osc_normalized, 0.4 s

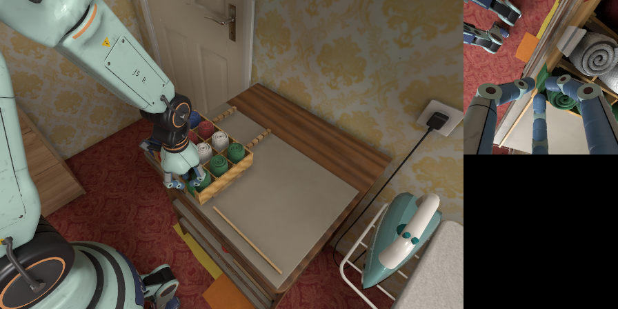R 277 108 112, 1 1 -100, 99 17 1, 17, tips 0 -17 146, 15 7 145, -14 6 145. Base. Camera 169 -284 684, 35 54 -77, 83 -56 -1

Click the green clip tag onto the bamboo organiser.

[-0.003, -0.001, 0.111, 0.000, 0.000, 0.000, 0.57, 0.000, -0.045, 0.001, 0.047, 0.043, 0.005, -0.049, 0.047, 0.014, 0.000, 0.000, 0.000]
